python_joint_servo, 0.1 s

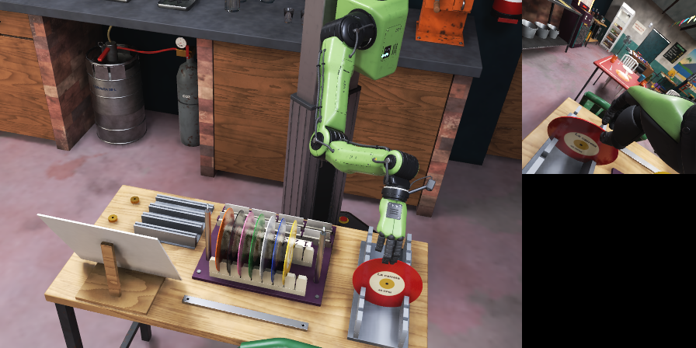R joints 32 34 83 -85 42, 593 -492 981, 6 -11 -99, 60 -79 12, 12, tips 15 33 125, 24 60 125, 6 61 125, -10 40 66. Torso joints 742. Base. Camera 1116 -1383 1956, -60 53 -60, 64 77 4
arm.servo_j([0.552, 0.598, 1.449, -1.480, 0.739])
arm.gripper.move(0.012)
arm.move_thumb(0.015, 0.033, 0.125)
arm.move_index(0.024, 0.060, 0.125)
arm.move_middle(0.006, 0.061, 0.125)
arm.move_ring(-0.010, 0.040, 0.066)
torso.move(0.742)
base.move(0.000, 0.000, 0.000)

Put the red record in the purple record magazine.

arm.servo_j([0.536, 0.593, 1.434, -1.450, 0.749])
arm.move_ring(-0.010, 0.041, 0.065)
